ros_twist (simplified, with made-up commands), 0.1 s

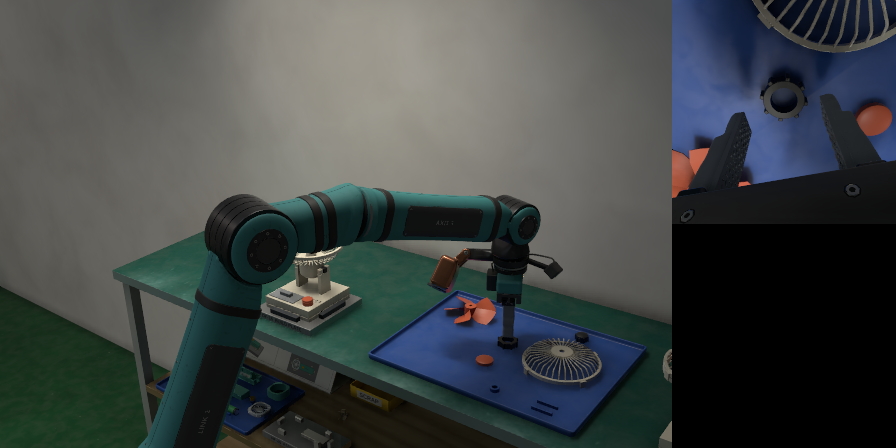R 836 -104 55, 0 0 -100, -79 -61 0, 56. Camera -290 -1006 863, 57 73 -38, 78 -63 -5

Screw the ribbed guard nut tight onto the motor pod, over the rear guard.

twist: {linear: {x: 0.002, y: 0.001, z: -0.064}, angular: {x: 0.00, y: 0.00, z: 0.00}}
gripper: {position: 0.056}
